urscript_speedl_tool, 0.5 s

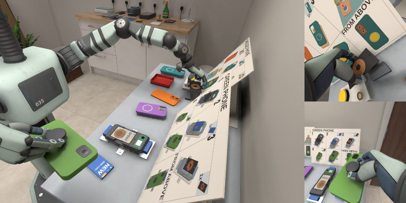R -196 273 212, 45 65 61, 81 -1 -59, 11, tips 13 24 103, 13 57 105, 5 38 52, -9 36 47. L 240 439 686, 3 100 0, -98 3 20, 55, tips 13 -6 105, 20 -73 105, 5 -73 105, -9 -35 50. Base. Camera 497, 2 62 78, 100 -3 0

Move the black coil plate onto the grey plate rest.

speedl(in_tool([0.000, 0.000, -0.001, 0.00, 0.00, 0.00]), a=5) # right
rq_move(255) # right
set_thumb([0.000, 0.000, 0.000]) # right
set_index([0.000, 0.000, 0.000]) # right
set_middle([0.000, 0.000, 0.000]) # right
set_ring([0.000, 0.000, 0.000]) # right
speedl(in_tool([0.071, 0.056, 0.043, 0.03, 0.00, 0.03]), a=5) # left
rq_move(130) # left
set_thumb([0.000, 0.000, 0.000]) # left
set_index([0.000, 0.000, 0.000]) # left
set_middle([0.000, 0.000, 0.000]) # left
set_ring([0.000, 0.000, 0.000]) # left
set_base([0.000, 0.000, 0.000])
